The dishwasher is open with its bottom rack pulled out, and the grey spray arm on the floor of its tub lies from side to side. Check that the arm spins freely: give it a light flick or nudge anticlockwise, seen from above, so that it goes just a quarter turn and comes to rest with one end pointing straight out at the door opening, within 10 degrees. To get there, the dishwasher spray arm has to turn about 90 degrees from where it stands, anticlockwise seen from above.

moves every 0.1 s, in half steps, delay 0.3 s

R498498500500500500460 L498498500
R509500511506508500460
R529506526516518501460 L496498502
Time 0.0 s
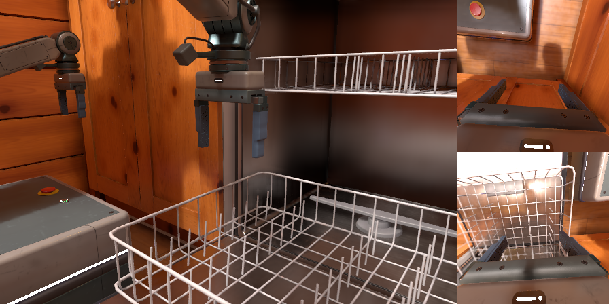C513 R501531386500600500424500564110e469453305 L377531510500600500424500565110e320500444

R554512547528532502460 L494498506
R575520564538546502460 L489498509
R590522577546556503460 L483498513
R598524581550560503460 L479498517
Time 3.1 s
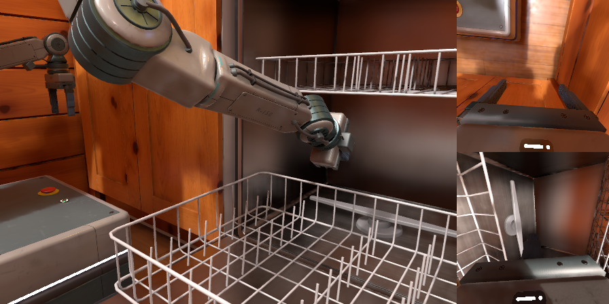C513 R569547438555550566531414540000e469486354 L363531522500600500424500565110e298496462

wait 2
L500502500
Re500508494 L500508500e500510500
L500512498e500516500
Re501518486 L498516498e500522500
R500494500e501518486 L498520500e498524500
Re501520484 L498524500e500526502
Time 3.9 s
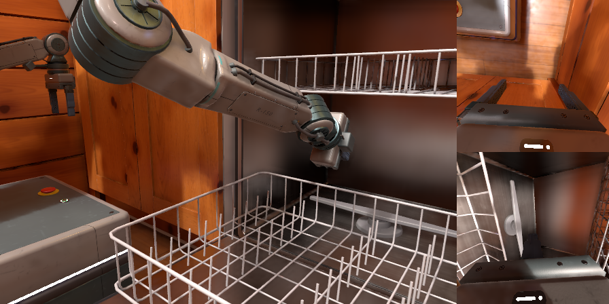C513 R569547438555550567531414540000e469486354 L363531522500600500424500565110e298496462

Re503524482 L500530500e500530500
Re503528480 L500532500e500534500
Re503530478 L500536500e500538500
Re505532476 L498540500e500542502
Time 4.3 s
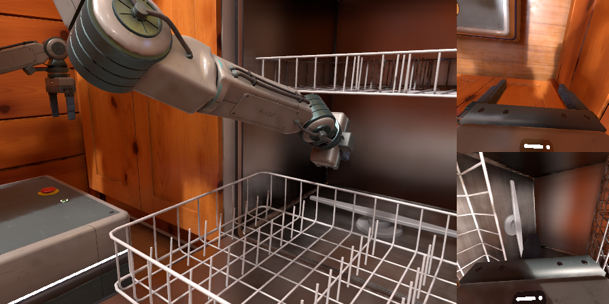C513 R569547438555550566531414540000e469489352 L363534521500600500424500565110e298499462

Re505534476 L498544500e500546500
Re507536474 L498546500e500550500
Re510538472 L500550500e500552500
Re510538472 L500552500e500554500
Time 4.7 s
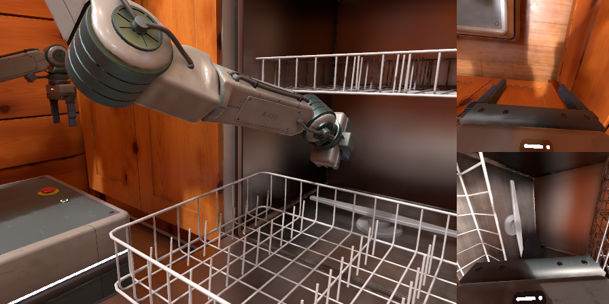C513 R569547438555551566531414540000e470494349 L363540521500600500424500565110e298505462

R498496500e512538473 L500554500e500556500
Re514538473 L500556500e500556500
Re513538475 L500558500e500558498
Re515536475 L498560500e500558498
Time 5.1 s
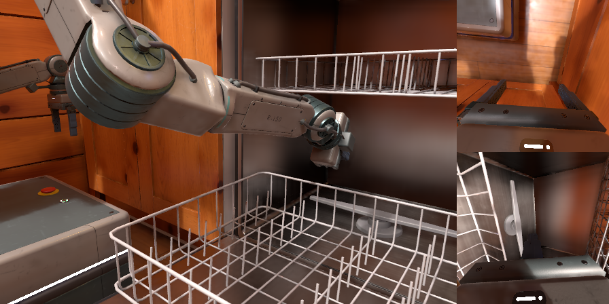C513 R569547438555551566531414540000e471499345 L363548522500600500424500565110e298513462

Re515536475 L498562500e500558498
Re517536477 L498564498e500558496
Re517534477 L500564498e500558496
Re517534477 L500560500e500558498
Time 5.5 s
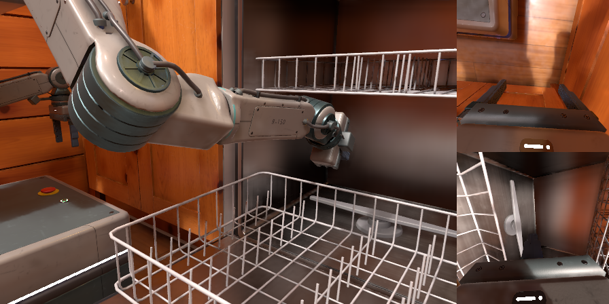C513 R569547438555551566531414540000e473505341 L363557522500600500424500565110e298522462

Re519532479 L500556500e500558500
Re519532479 L500556500e500558502
Re521530479 L500554500e500558500
Re521530479 L500556500e500558500
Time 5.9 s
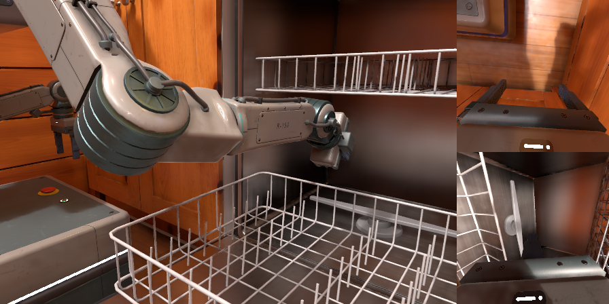C513 R569547438555551566531414540000e476511337 L363568521500600500424500565110e299531461

Re521528481 L498556500e500558500
Re521528481 L498556500e500558500
Re521526481 L498556500e500558500
Re523526481 L500556500e500558500
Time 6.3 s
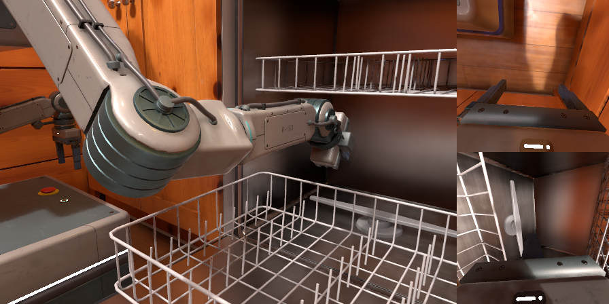C513 R569547438555551566531414540000e479515334 L363576521500600500424500565110e299540461

Re523526483 L500554500e500558502
Re523524483 L500550500e500558502
Re523524483 L500546500e498556504
Re523522485 L500544500e498556504
